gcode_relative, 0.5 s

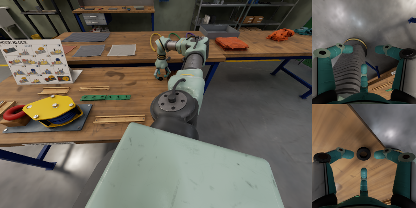R 215 -763 850, 0 0 -100, -57 82 0, 52, tips 0 -34 135, 29 17 134, -29 17 135. L 414 408 1055, 0 0 -100, 100 9 0, 57, tips 0 36 138, 32 -18 138, -32 -18 138. Base. Head -73 50. Camera 46 -75 1351, 19 -61 -77, -96 -29 0

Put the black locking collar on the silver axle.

T1 G91 G1 X0.6 Y0.0 Z-17.0 A0.0 B0.0 C0.0 S40.3
T1 M100 (thumb) 0.0 5.5 -1.5
T1 M100 (index) -5.3 -3.9 -2.3
T1 M100 (middle) 5.3 -2.4 -2.5
T2 G91 G1 X0.0 Y0.0 Z0.0 A0.0 B0.0 C0.0 S56.6
